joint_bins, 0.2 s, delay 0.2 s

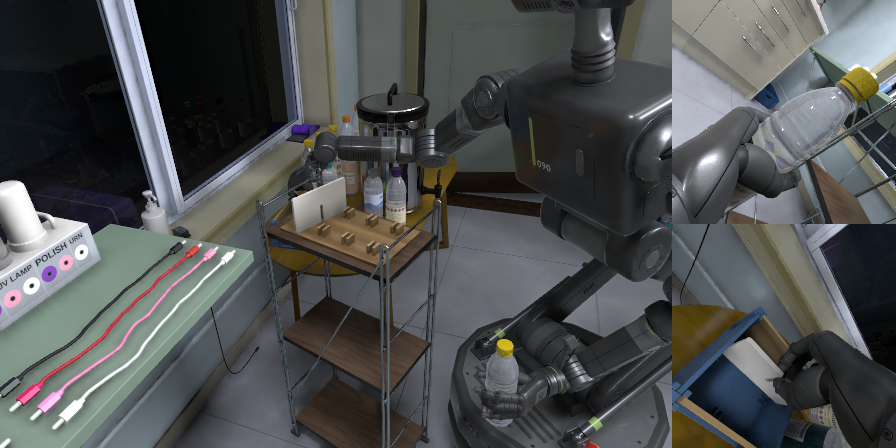R joints 13 49 24 75 28 -63 6, 416 -703 567, -19 -16 -97, 82 -56 -7, 0, tips 17 43 122, 23 59 122, 4 57 119, -10 41 66, -22 39 59. L joints -11 1 -28 60 23 62 64, 291 48 433, 74 -67 -1, -67 -74 -3, 27, tips 16 -21 124, 24 -75 128, 4 -51 115, -12 -51 117, -28 -91 108. Torso joints 113. Base. Camera 820 601 1278, -31 -80 -51, -92 39 -6

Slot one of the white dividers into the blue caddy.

128 128 128 128 128 129 128 0 128 128 128 128 128 128 128 128 128 128 128 128 128 128 128 128 128 128 128 128 128 128 32 128 128 128 128 128 128 128 128 128 128 128 128 128 128 128 128 128 128 128
